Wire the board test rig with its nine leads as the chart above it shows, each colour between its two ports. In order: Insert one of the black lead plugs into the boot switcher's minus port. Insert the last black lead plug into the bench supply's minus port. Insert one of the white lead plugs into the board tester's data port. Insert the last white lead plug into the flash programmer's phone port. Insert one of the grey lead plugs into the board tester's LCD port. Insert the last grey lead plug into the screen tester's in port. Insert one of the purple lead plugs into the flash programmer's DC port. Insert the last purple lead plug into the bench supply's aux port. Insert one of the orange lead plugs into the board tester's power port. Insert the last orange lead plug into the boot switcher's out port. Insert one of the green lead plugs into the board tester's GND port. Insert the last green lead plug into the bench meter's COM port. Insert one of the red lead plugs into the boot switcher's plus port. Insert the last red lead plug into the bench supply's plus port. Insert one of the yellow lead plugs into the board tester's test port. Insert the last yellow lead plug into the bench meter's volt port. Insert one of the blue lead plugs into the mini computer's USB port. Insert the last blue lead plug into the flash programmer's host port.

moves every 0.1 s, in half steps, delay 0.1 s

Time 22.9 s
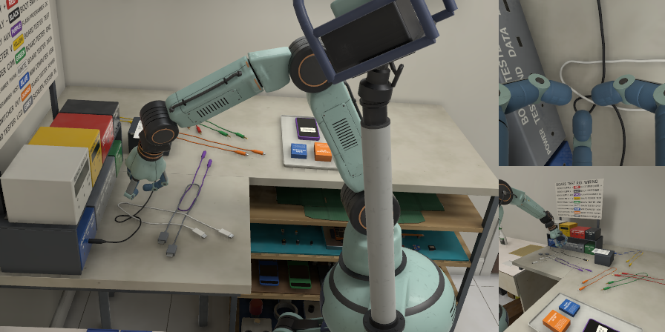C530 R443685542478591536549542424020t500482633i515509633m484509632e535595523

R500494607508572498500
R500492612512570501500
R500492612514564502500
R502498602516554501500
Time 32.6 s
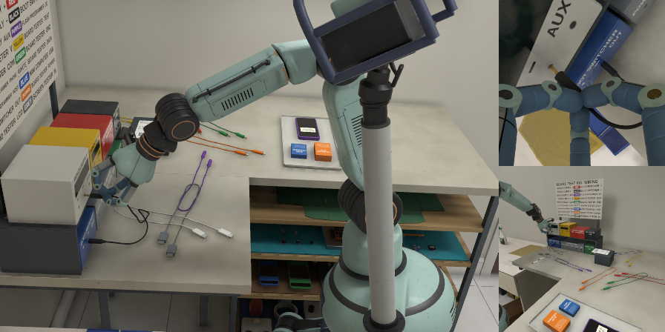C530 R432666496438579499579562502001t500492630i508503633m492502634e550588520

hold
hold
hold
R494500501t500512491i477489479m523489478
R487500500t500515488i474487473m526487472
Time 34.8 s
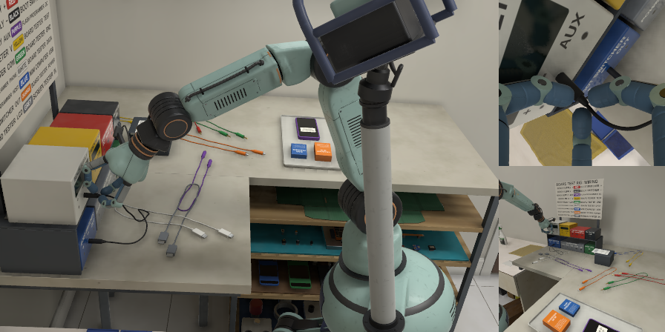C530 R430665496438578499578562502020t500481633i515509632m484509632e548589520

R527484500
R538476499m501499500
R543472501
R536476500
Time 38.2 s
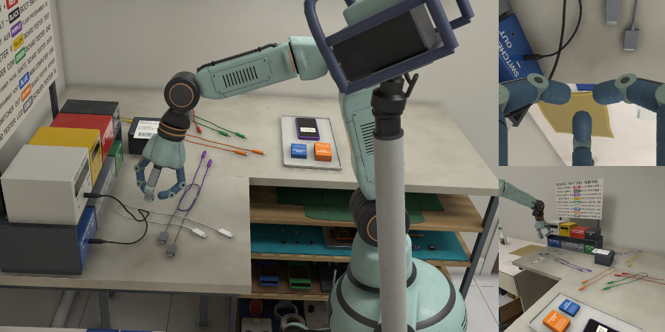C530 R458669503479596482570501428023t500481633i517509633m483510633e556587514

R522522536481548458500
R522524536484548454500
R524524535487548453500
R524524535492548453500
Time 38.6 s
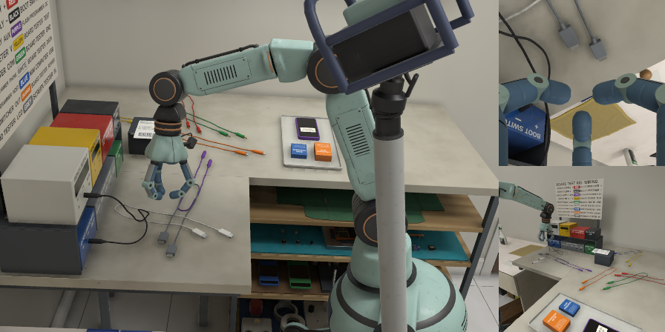C530 R464674511503596472534473410023t500481633i517509633m483510633e546592517

R523524538495546453500
R524526539496546453500
R527530540498544452500
R523534533503538456500
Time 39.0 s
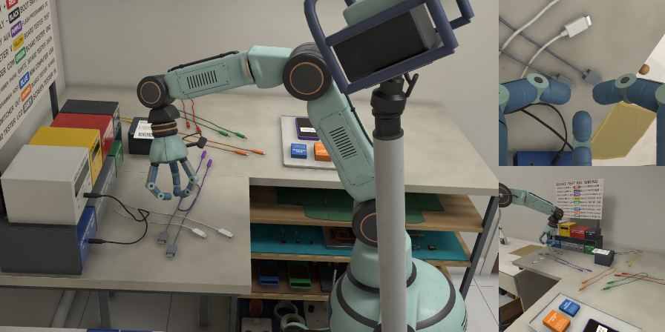C530 R471680519526590464489466407023t500481633i517509633m483510633e536598522

R517536525504530464500
R510536515503520474500
R503534505501512484500
R500522500
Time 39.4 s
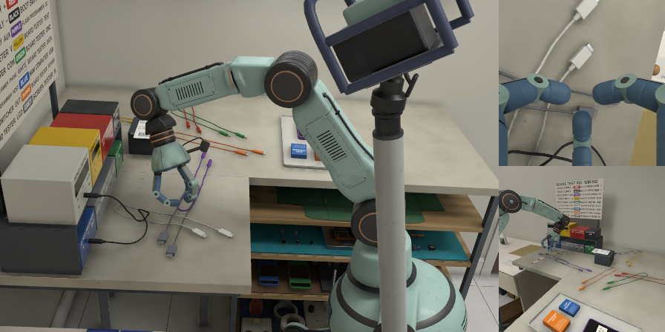C530 R473687523537584460466472410023t500481633i517509633m483510633e528604525

hold
hold
hold
R509520491500506500500
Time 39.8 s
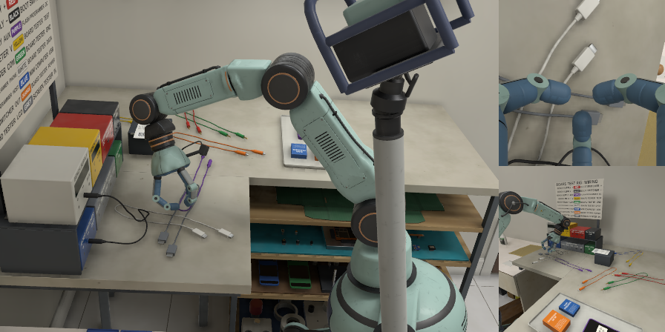C530 R473688523537584460466473410023t500481633i517509633m483510633e528605525

R521538483500510500500
R521544480500508500500
R518542482500508500500
R514536488
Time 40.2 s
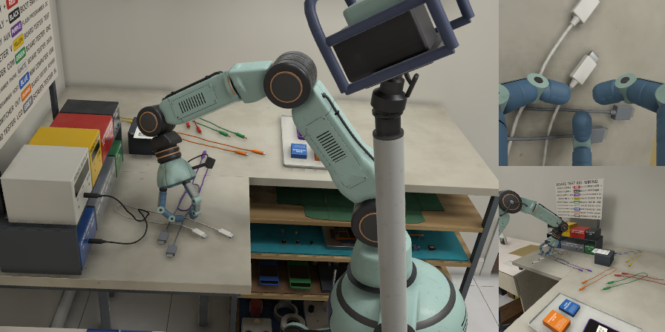C530 R477697519535584458460473413023t500481633i517509633m483510633e529603524

R508530494
R504526498
R502522499
R502516499t500499500
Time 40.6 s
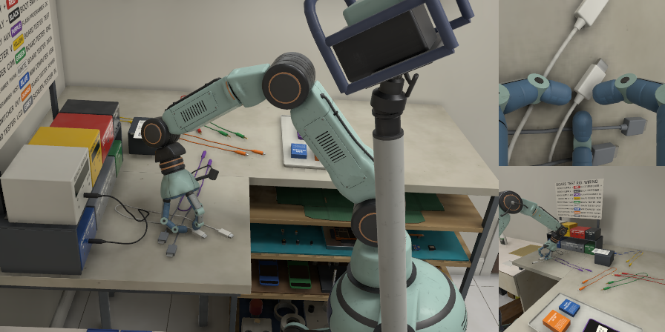C530 R479702518534584458459473413022t500482632i517509633m484511632e529604524

R501514497500500500500m499499500
hold
Rt500497502m499498501
Rt500503502i495498500m502496501
hold
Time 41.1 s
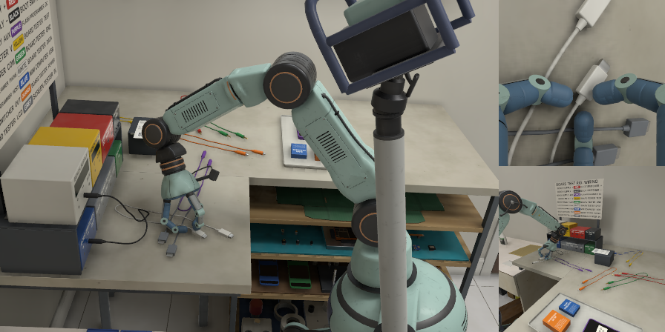C530 R479702518534585459459474413021t500482631i517509633m484511632e529604524

Rt500504501m503496500
Rt500504500i495497499m503496500
Rt500504500m503496500
Rt500504501i496497500m503496501
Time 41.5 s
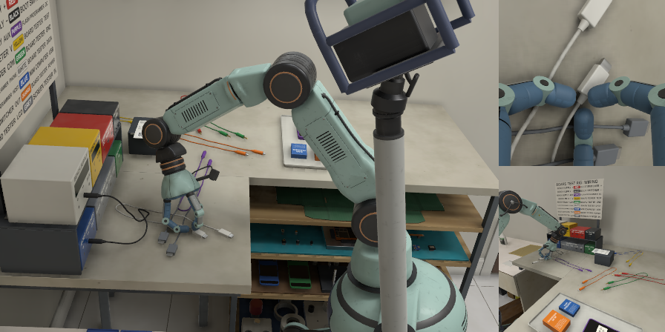C530 R479702519534585459459474412011t500486632i511507633m488509632e529604524

Rt500504501i496497500m503496500
Rt500504501i500500501m503496500
Rt500504500m503496500
Rt500499500m499499500
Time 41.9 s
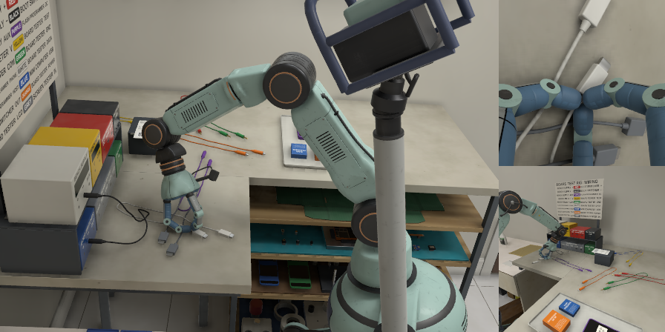C530 R479703518534584458459473413004t500491633i509505632m492506633e529604524

Rt500503497i495497497m504496496
Ri494497497
hold
Rt500504498m505496496
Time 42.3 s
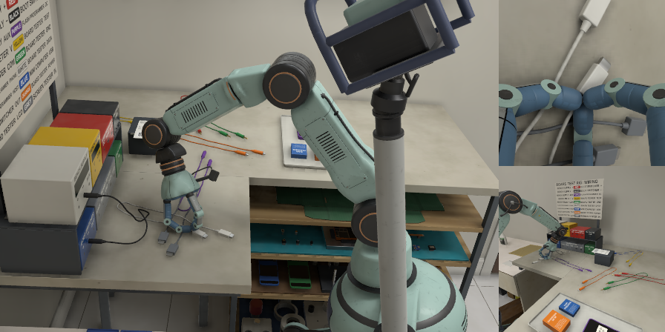C530 R479703518534584458459473413002t500491632i508504631m493506632e529604524

Rt500504498i496498498m505495496
Rt500504498i495498497
Rt500502499i498499499m502496498
hold
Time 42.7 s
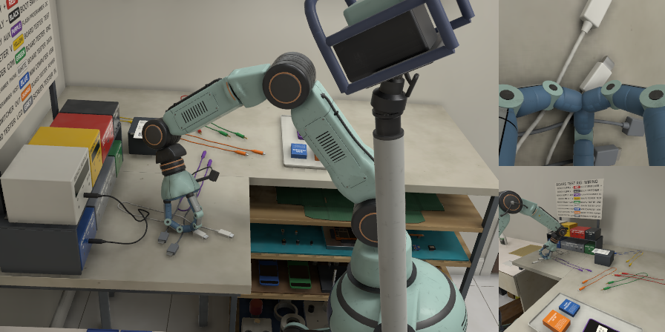C530 R479703518534584458459473413000t500493631i506504630m494506631e529604524

hold
hold
hold
R501502497
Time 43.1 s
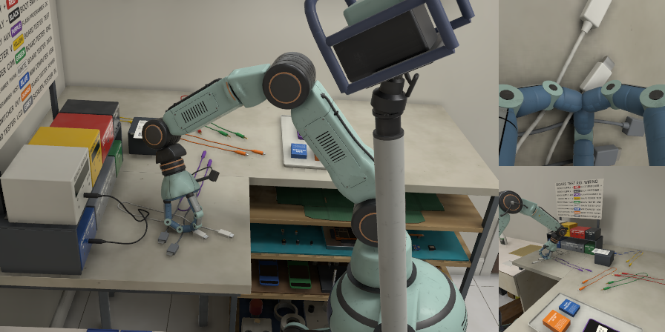C530 R479703518534584458459473413000t500493631i507504630m494506631e529604524

R501496497
R501486497
R501476497m503497498
R500468500t500498501i498499502m502498501
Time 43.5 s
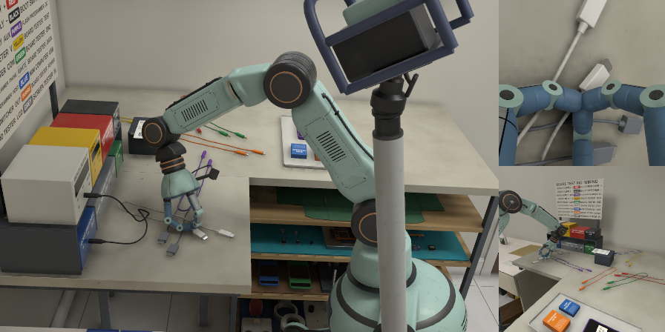C530 R479700518534584458459473413000t500492631i507504631m493505631e530603524

R498464501m503498501
R500464500t500499501i497499501m503497501
R500466500i499500500m501499499
R500480500t500504498i494498496m506497495
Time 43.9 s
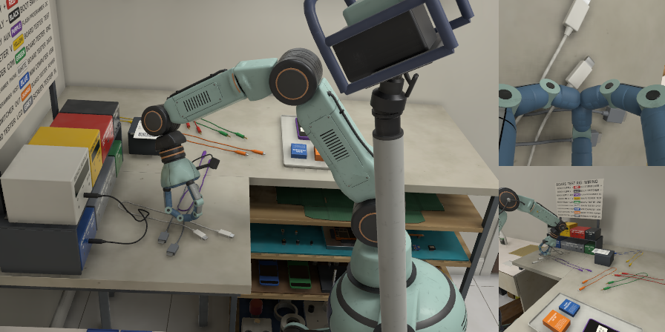C530 R479692518534584458459473413000t500490633i507503633m494503634e533601523

Rt500508495i490495492m511494491
R500500500t500510493i487493489m514493488
Rt500505497i492497495m508496494
Rt500501499i497499499m502499498
R498498501500498500500i498500499
R488494508500488500500t500498499i501502499m498501498
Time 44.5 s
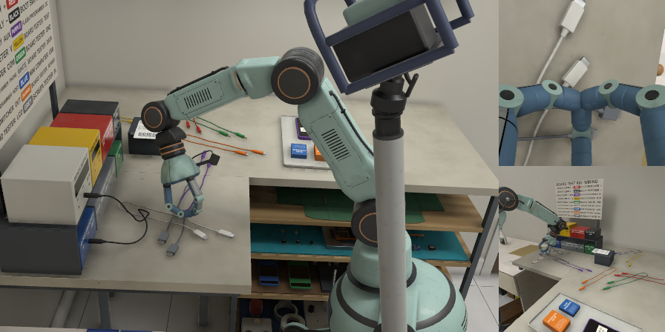C530 R479691518534584458459473413000t500491632i506502632m494503633e533601523

R480490514500480500500t500494500i507505500m493504499
R478488518500476500500t500491500i510506500m490505500
R479488515500476500500i509505501m492505501
R488494508500486500500i505503501
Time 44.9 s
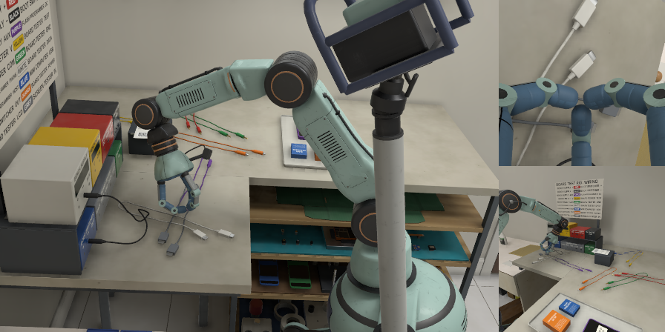C530 R475689521540584464473473408015t500484632i513507632m487507632e528605524

hold
Ri500501500
R500500500
R502504499m501500500
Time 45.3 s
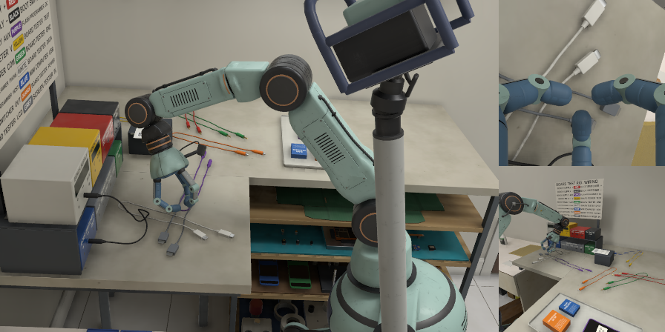C530 R474688522542584465477473407021t500482632i516509633m484509633e527605524

R512520492
R521536483
R522544482
R521544483
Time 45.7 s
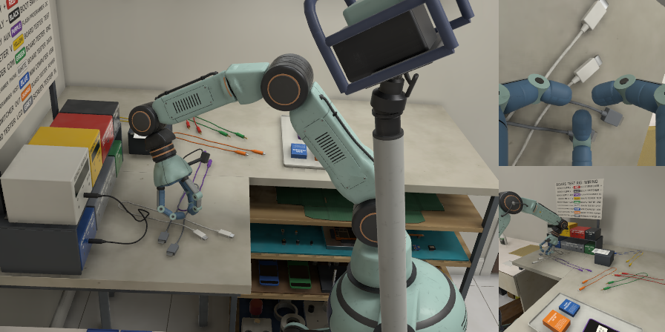C530 R478695519542584465477473407020t500482632i516509633m485509633e528604523

R514538488
R506530495
R503524496
R504522498
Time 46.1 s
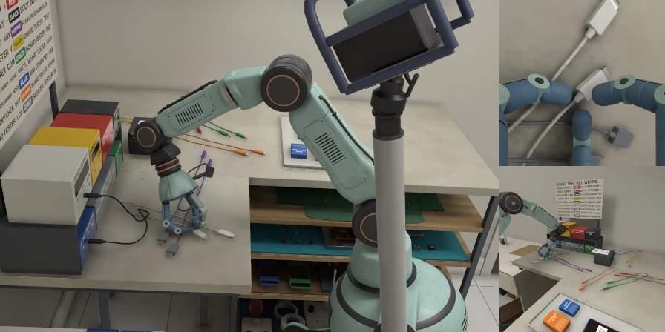C530 R480702517542584465477473407020t500482632i516509633m485509632e527605523

R502514499
Rt500499502m499499500
hold
R501512497497498499500m498498501
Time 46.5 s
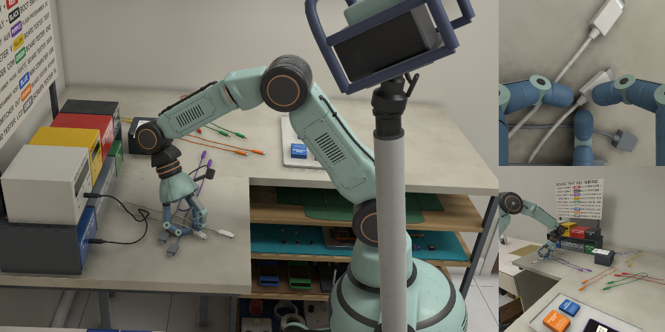C530 R480702518541585466477474406019t500483631i516509633m486510632e527605523

Rt500498503
Rt500504502i496497500m502496501
Rt500504501
Rt500505500i496497500m503496500
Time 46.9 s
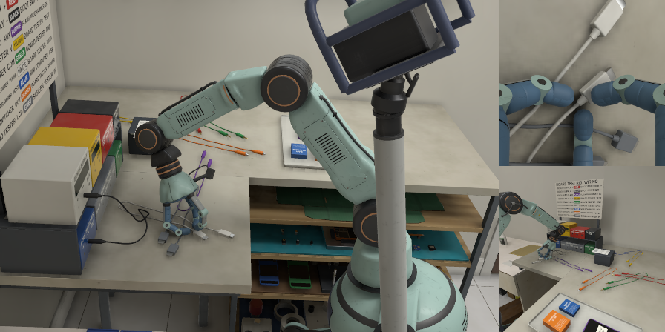C530 R480702518541585467477474406014t500486632i513508633m487509633e527605522

Rt500504500i495498500m504496500
Rt500504501i495498500
Rt500503501i495498500m503496500
Rt500504501i499500500m503496500
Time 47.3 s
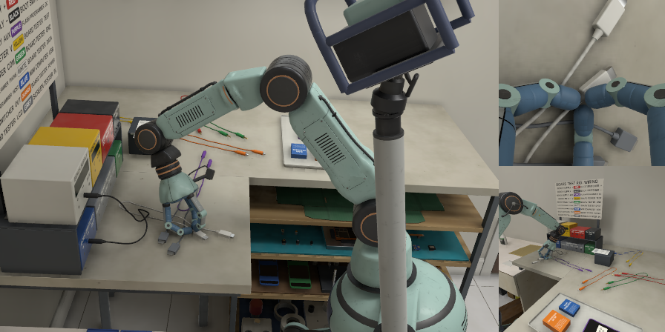C530 R480703518541584466477473406006t500490632i510506633m491507632e527605523

Rt500499500m503496500
Rt500501499i498499499m500498499
Rt500504497i494496496m504496496
Ri493496496m505496495
Rt500505497i493496496m506495495
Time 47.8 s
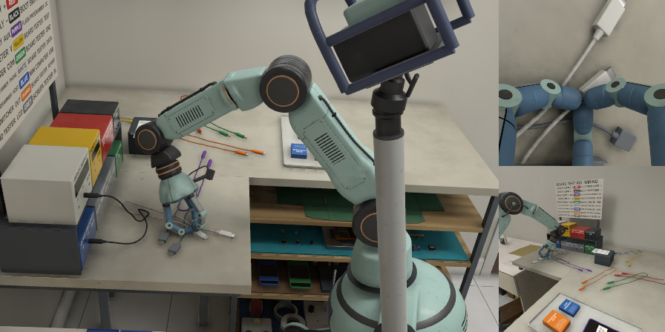C530 R480703518541584466477473406001t500492632i507504630m493506632e527605523

Rt500505497i495497497
Ri495497497m506494495
Rt500506496i494497496m507494494
Ri494496496m508494493
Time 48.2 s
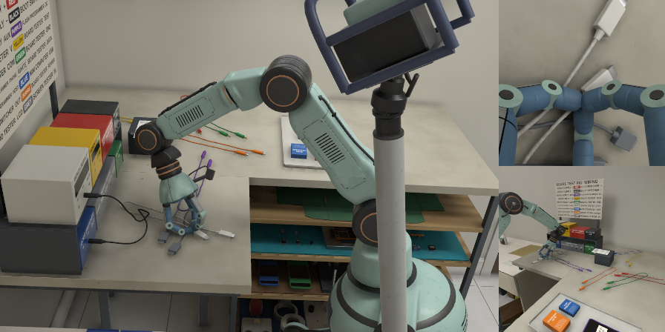C530 R480703518541584466477473406001t500492632i506504630m493506632e527605523

hold
Rt500507495i492496495m509493492
hold
R501502497t500508495i491495494m510492491
R501496497
R501486497
R502476499t500509494i491495493m511492490
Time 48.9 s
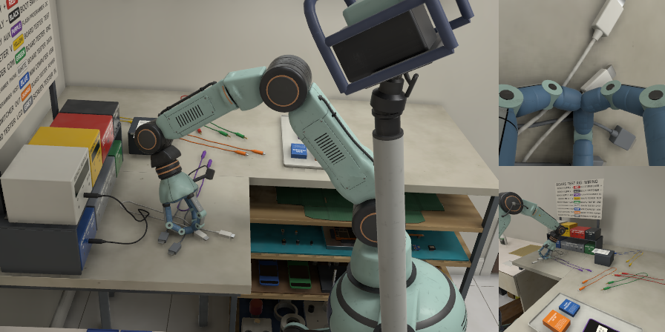C530 R480701517542584466477473406000t500492632i506503630m493506632e527605522

R500468500t500506496i494497496m508494494
R500464500
R500462500
R500466500i494496496
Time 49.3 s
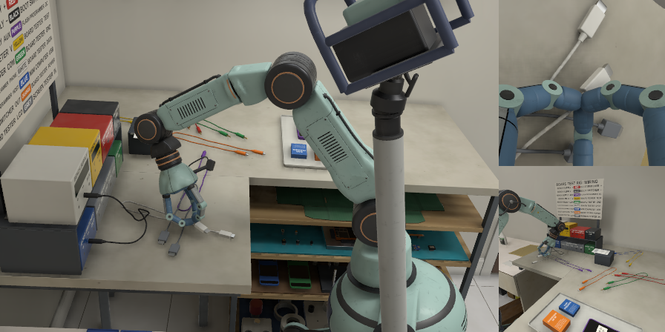C530 R480694517542584466477473406000t500492632i506504630m493506632e530602522

R500482500
R500494500
hold
hold
R498482501504506500500
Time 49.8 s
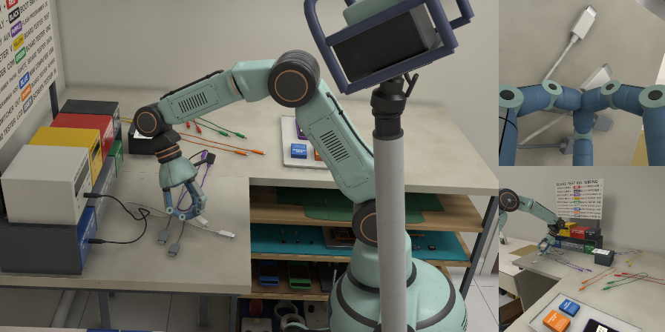C530 R480691517542584465477473406000t500492632i506503631m493505633e531602522

R496464504510516502500
R485470519516532505500
R472488534524546508500
R467500541527556509500
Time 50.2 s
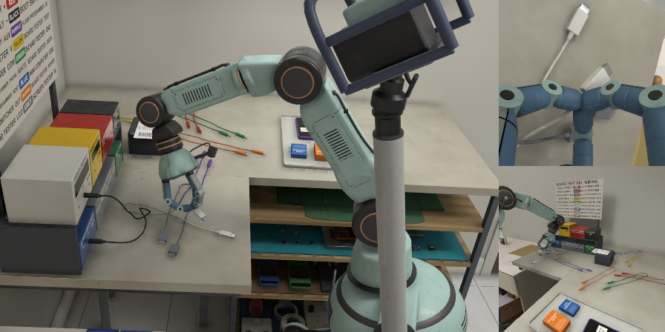C530 R477686520533588467461481410000t500492632i506503631m493505633e536598522

R465504542525562510500t500508495i492496495m509493492
R467504541524566513500t500509494i491495493m511493491
R470506538521566514500t500510493i490494492m512492489
R471506537516566514500
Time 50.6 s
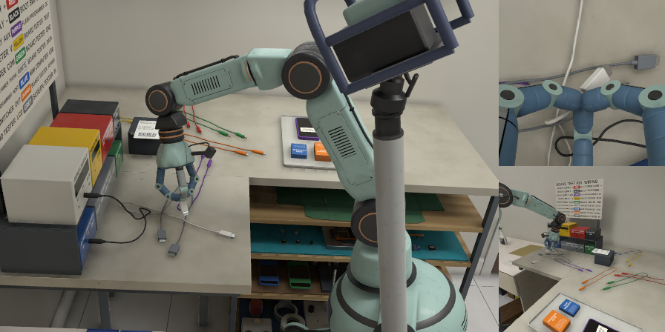C530 R469687530512596474424492436000t500492632i506504631m493506633e540595522

R470506535513568516500
R470504535507570519500
R472506534504570521500
R473506536499568521500
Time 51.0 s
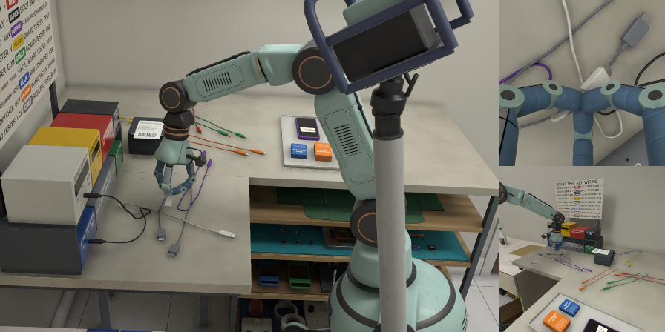C530 R462688538487597481403484482000t500492632i506504631m493506633e546593522

R473506536496566522500
R472506534492566524500
R472506534487564524500
R470508538484564526500
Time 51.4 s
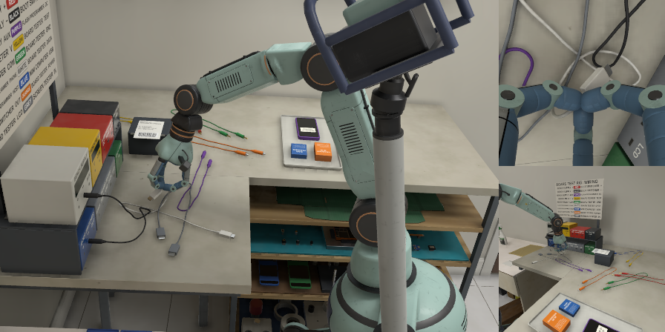C530 R455690545464593489410469532000t500492632i506504631m493506633e549591522

R468508538480564528500
R463510534479558529500
R457516530476554528500
R456520520477544525500
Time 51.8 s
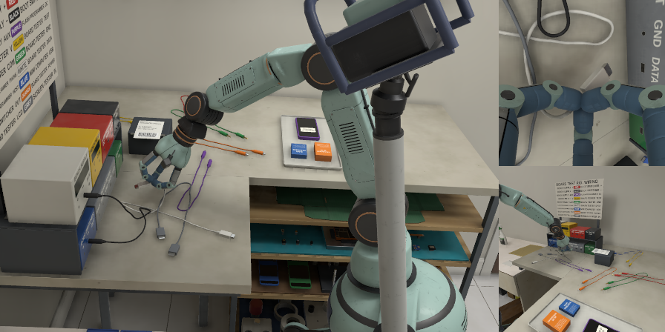C530 R447691554443582497442462572000t500492632i506504631m493506633e547592524

R458520510479534521500
R462520501487522513500
R468516498495510507500
R479508497t500508494i491495493m510492491
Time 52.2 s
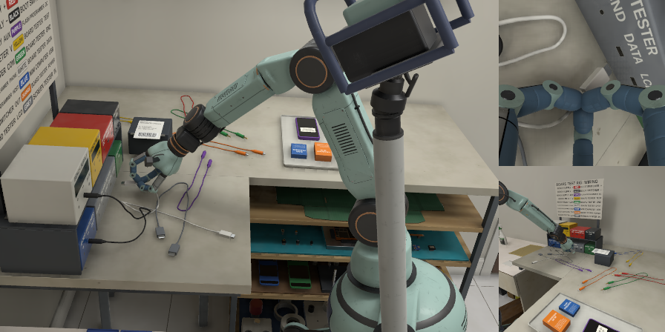C530 R438696556433574502466467588000t500492632i506504631m493506633e541596526

Rt500507495i493496495m509493493
R499500498
hold
hold
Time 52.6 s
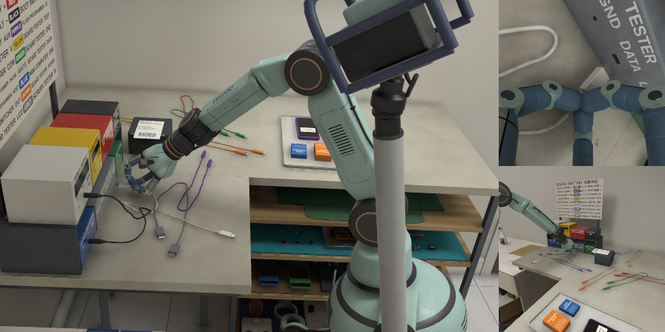C530 R436696556432574502466467588000t500492633i506504631m493505633e541596526

R493498499500500504500t500508495i492495495m510493492
R483496497501500511500i492495494
R481500498501500511500
R487504502m510493491
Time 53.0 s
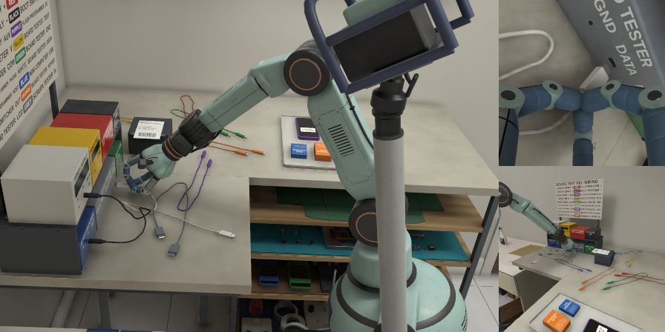C530 R434696555429570502468465588000t500492633i506504631m493505633e539597526

R494504505
R494506505
R493504504
R491500500t500509494i491495493m511492490
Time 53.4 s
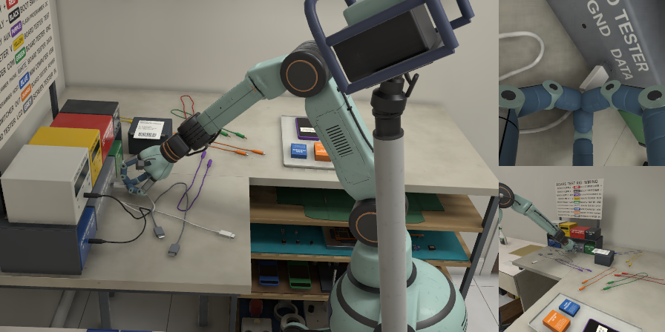C530 R432697556428569502468464588000t500492633i506504631m493505633e538598527

R492498497t500510493i490494492m513491489
R491498496t500511492i488493491m514491488
R491498496i488493490m515490487
hold
